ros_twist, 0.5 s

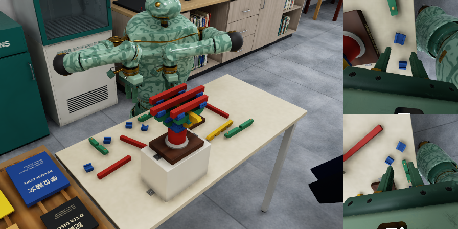R 437 -268 952, -1 -1 -100, -95 -31 1, 34. L 355 -55 884, 0 1 -100, -100 8 0, 45. Base. Camera 1509 -569 1642, -74 34 -57, 40 92 3

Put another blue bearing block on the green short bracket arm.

right_twist: {linear: {x: -0.001, y: 0.000, z: -0.001}, angular: {x: 0.00, y: 0.00, z: 0.00}}
right_gripper: {position: 0.034}
left_twist: {linear: {x: 0.002, y: -0.020, z: -0.072}, angular: {x: 0.00, y: 0.02, z: -0.06}}
left_gripper: {position: 0.045}
cmd_vel: {linear: {x: 0.000, y: 0.000}, angular: {z: 0.000}}
